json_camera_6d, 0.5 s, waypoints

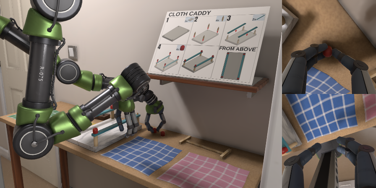R -58 136 912, 1 93 37, 61 28 -74, 34, tips 0 -26 146, 12 25 147, -12 25 147. L 72 178 1240, 3 96 28, 100 -4 1, 10, tips 0 14 144, 12 -12 145, -12 -15 147. Base. Camera 501, 1 -97 -24
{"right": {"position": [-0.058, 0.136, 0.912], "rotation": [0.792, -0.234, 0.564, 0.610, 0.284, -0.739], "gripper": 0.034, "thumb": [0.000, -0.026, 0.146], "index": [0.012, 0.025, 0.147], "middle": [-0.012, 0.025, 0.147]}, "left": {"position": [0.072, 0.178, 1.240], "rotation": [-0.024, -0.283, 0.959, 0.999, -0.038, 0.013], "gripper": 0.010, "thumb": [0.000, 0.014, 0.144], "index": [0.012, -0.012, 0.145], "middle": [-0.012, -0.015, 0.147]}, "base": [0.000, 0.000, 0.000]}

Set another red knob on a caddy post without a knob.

{"right": {"position": [-0.058, 0.136, 0.912], "rotation": [0.792, -0.234, 0.564, 0.610, 0.284, -0.740], "gripper": 0.034, "thumb": [0.000, -0.026, 0.146], "index": [0.012, 0.025, 0.147], "middle": [-0.012, 0.025, 0.147]}, "left": {"position": [0.046, 0.142, 1.230], "rotation": [-0.022, -0.274, 0.961, 0.994, -0.112, -0.009], "gripper": 0.000, "thumb": [0.000, -0.006, 0.135], "index": [0.012, 0.002, 0.139], "middle": [-0.012, 0.003, 0.139]}, "base": [0.000, 0.000, 0.000]}
